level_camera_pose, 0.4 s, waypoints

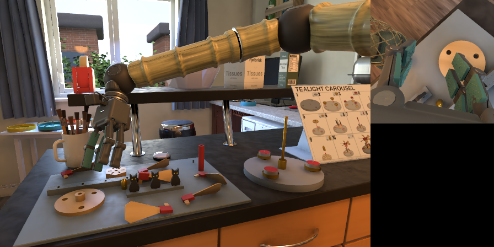R -195 197 509, -8 79 -61, -76 35 55, 62. Base. Camera 311, 0 21 98, 100 0 0
R451549377492579439424535555062 B500500500

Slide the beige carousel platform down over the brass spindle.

R437552374483577438403499525062
